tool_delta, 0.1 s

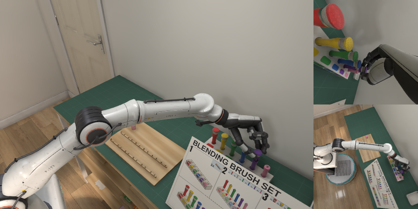R 370 715 583, 43 62 -65, 85 -3 53, 20, tips 21 46 176, 34 87 178, 8 88 178, -14 60 80, -31 60 72. Camera 856, -3 62 79, 100 4 0

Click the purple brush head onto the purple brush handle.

R505501504500498500485t502525491i498487496m500486494r500500500l501500500
